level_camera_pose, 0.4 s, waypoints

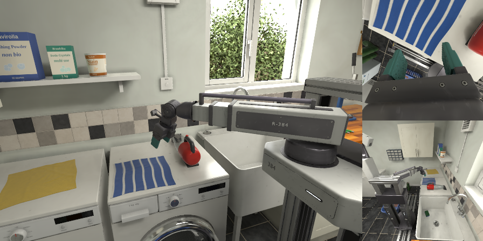R -106 380 846, -34 91 24, 59 0 81, 68. Base. Camera 1445, -1 31 95, 100 3 0
R473595462466591524559500581068 B500500500

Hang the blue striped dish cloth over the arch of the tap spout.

R473595462466591524559500581065
